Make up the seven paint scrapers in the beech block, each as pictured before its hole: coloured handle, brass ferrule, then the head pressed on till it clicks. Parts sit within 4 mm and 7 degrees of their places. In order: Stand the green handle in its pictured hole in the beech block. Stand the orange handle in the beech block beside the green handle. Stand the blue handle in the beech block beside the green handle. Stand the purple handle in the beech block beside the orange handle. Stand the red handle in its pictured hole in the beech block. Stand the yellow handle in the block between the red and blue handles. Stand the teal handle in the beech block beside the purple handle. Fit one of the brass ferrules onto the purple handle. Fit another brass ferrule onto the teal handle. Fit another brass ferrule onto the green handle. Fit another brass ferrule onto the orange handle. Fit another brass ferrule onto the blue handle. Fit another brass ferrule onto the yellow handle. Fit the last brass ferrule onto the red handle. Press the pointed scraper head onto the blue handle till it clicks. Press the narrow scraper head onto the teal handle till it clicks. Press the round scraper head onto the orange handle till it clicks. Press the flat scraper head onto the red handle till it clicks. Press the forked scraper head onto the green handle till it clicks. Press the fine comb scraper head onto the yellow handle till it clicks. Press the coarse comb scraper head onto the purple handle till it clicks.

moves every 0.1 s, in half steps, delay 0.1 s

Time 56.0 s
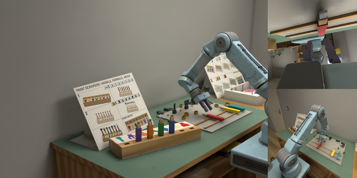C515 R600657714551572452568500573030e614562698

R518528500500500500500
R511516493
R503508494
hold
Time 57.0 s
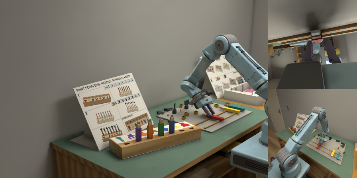C515 R603662713551572453568500573030e614564700

R517518490
R513514493
R508510495
hold
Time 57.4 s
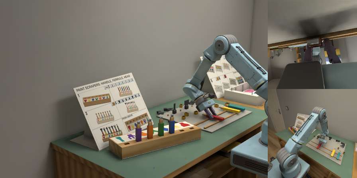C515 R606665711551572452568500573030e614564700

hold
R500500500
hold
hold
R500500500500500500470
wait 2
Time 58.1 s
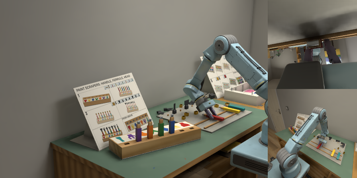C515 R606665711551572452568500573025e614564700

hold
hold
hold
R500490498
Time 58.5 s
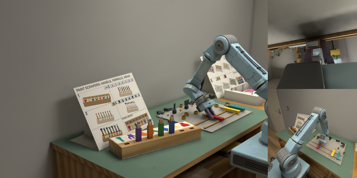C515 R606665711551572452568500573021e614564700

R497472494
R490462481508498495500
R480462462519496490500
R473468452533494485500
